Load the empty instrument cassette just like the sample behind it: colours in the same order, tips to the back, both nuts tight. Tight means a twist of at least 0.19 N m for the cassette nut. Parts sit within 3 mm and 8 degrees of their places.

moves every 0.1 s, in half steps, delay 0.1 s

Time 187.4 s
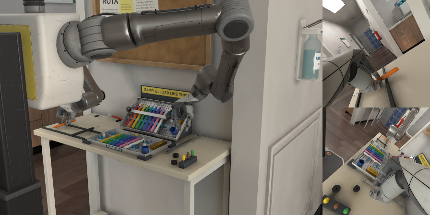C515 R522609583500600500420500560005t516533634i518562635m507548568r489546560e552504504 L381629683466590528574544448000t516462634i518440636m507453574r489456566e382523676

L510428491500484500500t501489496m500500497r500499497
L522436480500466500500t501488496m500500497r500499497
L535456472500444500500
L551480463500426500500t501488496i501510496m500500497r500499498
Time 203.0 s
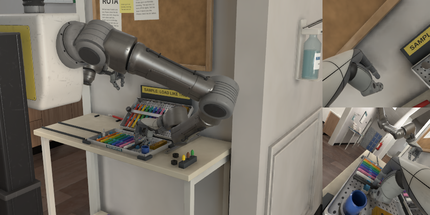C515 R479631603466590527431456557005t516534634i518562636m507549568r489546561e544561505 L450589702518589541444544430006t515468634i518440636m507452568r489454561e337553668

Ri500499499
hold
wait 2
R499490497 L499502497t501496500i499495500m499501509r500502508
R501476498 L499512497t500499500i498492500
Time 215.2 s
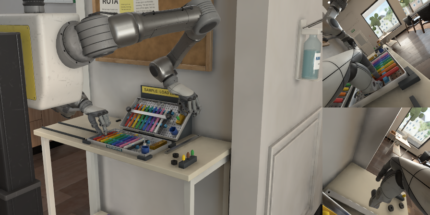C515 R531604609511599507580495441014t516530622i518572623m506547580r489543572e537503563 L437630633536590475427544552003t516464635i517438636m507451568r489453561e325561660

L499476497t500502498
L497444501502500501500t500500499
L496414505503500503500t500499500
L485398518507500509500t500499501
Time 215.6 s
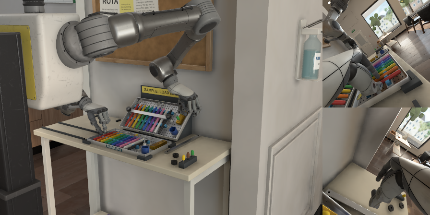C515 R531604610511599507580495441014t516530622i518572623m506547580r489543572e537503563 L437625634536590475427543553005t516466633i517439636m507451568r489453561e324557661

L472402532509500516500
L461428550514500522500
L454458558516500527500
L450482563518500527500
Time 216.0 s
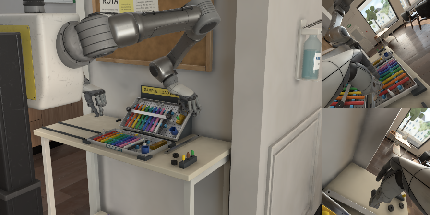C515 R531604609511599507580495441014t516530622i518572623m506547580r489543572e537503563 L431607641527595482423532555004t516465634i517439636m507451568r489453561e322535667

L450492563519500530500
L455498556518502527500
L461502550515502524500
L474512533511500517500
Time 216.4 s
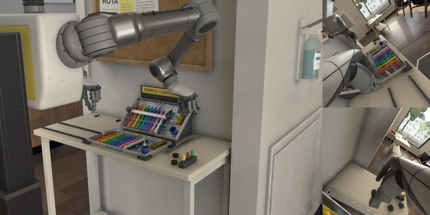C515 R531604609511599507580495441014t516530622i518572623m506547580r489543572e537503563 L421605654508600495419510558004t516465634i517439636m507451568r489453561e322520668

L488518517507500509500
L495514502
hold
hold
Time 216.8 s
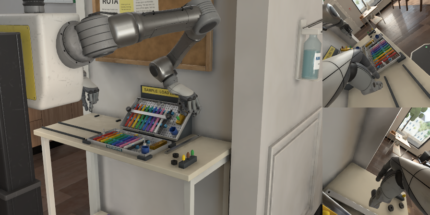C515 R531604609511599507580495441014t516530622i518572623m506547580r489543572e537503563 L417608659501600500419501558004t516465634i517439636m507451568r489453561e323518669

hold
hold
hold
L503498497
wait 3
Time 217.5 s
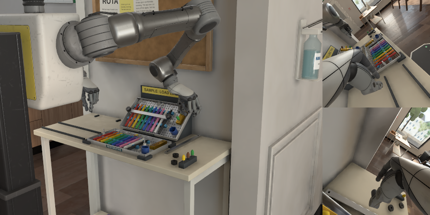C515 R531604609511599507580495441014t516530622i518572623m506547580r489543572e537503563 L417608659501600500419500558004t516465634i517439636m507451568r489453561e323518669

Rt500502501i499504502m500500501
Rt502514504i499520506m500501516r500499507
Rt507543499i501553501m498533550r498507533
Rt512565484i507568486m497590546r495550557
Rt512557477i509556477m499609514r487603532
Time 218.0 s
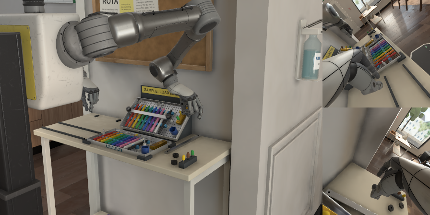C515 R531604609511599507580495441013t520556626i517611629m505561619r490545595e537503563 L417608659501600500419500558004t516465634i517439636m507451568r489453561e323518669

Ri509524485m501579483r491599501
Rt503514488i506510491r500562476
Rt501504496i504502498m500506495
Rt500499500i502494506m500473516r503495504
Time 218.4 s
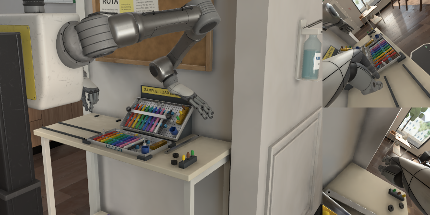C515 R531604609511599507580495441037t530602604i528651608m505659616r479652610e537503563 L417608659501600500419500558004t516465634i517439636m507451568r489453561e323518669

Rt499492502i503484514m500414513r504442523
Rt497485501i502472520m501389470r508396497
Rt498485499i502478514m501420440r508404451
Rt499491498m501470447r502448437
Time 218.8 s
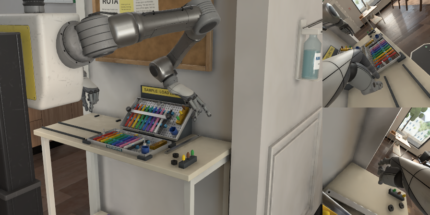C515 R531604609511599507580495441000t528591603i531626628m506545596r488550607e537503563 L417608659501600500419500558004t516465634i517439636m507451568r489453561e323518669

Rt499494499i500493503r500490458
Rm500500494r501500489
Rr501501494
R496498492500504500500t500499501
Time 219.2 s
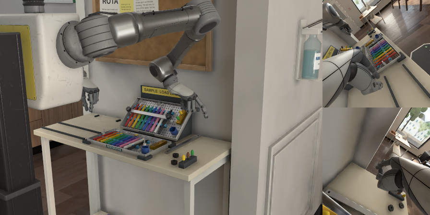C515 R531604609511599507580495441000t527586601i531619630m505543576r489540566e537503563 L417608659501600500419500558004t516465634i517439636m507451568r489453561e323518669

R492498487500510500500m500500497
R476498472500524500500
R453496452501542503500
R442496442501560503500m501500497
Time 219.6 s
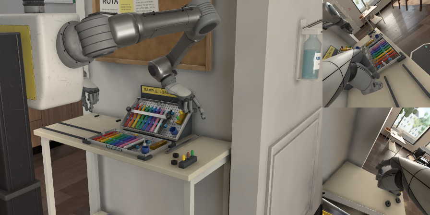C515 R527604606512599506572495431000t527586602i531619631m505543574r490541563e537504563 L417608659501600500419500558004t516465634i517439636m507451568r489453561e323518669

R444496442499570502500
R458496456499576504500
R478498478499578504500e511526487
R492500493499584504500m500500497
